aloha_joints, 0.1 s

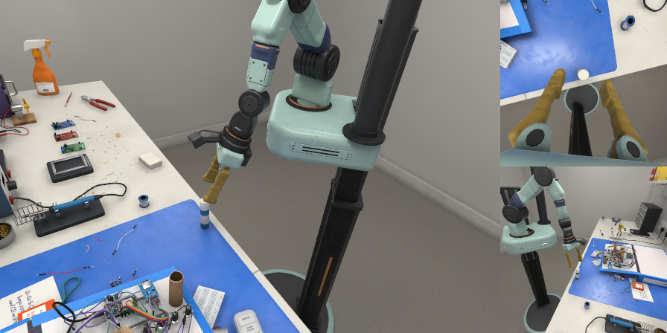R joints -61 38 130 -109 16 -30, 253 226 128, 36 12 -93, 31 -95 0, 60. Torso joints 866. Camera 98 774 581, 10 -82 -57, -98 -17 7
[-1.057, 0.669, 2.272, -1.900, 0.275, -0.522, 0.60, 0.866]

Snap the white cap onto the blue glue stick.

[-1.114, 0.437, 2.362, -1.328, 0.283, -1.058, 0.60, 0.866]
